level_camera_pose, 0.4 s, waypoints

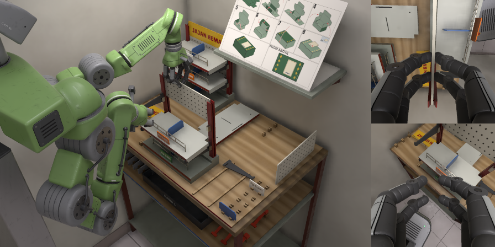R -208 862 1062, 7 73 68, 100 -4 -6, 16, tips 18 -16 146, 18 16 146, -18 16 147, -18 -16 146. L -87 881 1303, 2 100 1, -74 2 -67, 0, tips 19 7 146, 18 -7 146, -18 -7 146, -18 7 145. Base. Camera 2062, -4 64 77, 100 6 0
R448716516507573568600496494016t500500500i500500500m500500500r500500500 L478720576502600501426502433000t500500500i500500500m500500500r500500500 B500500500

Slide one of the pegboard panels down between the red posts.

R448716515i500501500m500500499r500499500 L479746576502600501426502433000t500475485i500535475m500534477r500466477
